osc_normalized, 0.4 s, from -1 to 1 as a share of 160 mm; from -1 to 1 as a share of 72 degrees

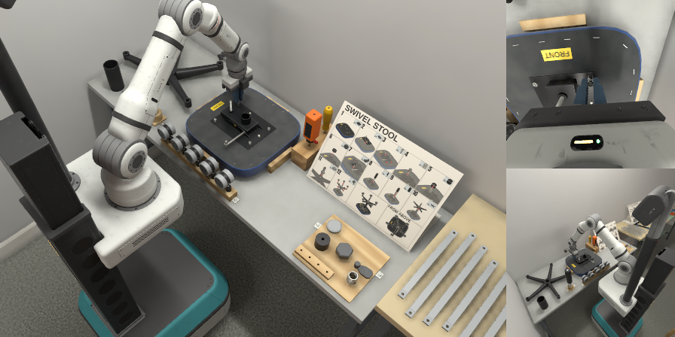R 608 135 773, 0 0 -100, 100 1 0, 10. Base. Camera -239 -814 1965, 43 44 -79, 72 -70 0

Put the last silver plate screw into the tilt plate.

[0.000, -0.001, -0.061, -0.001, -0.004, 0.000, 1.00, 0.000, 0.000, 0.000]
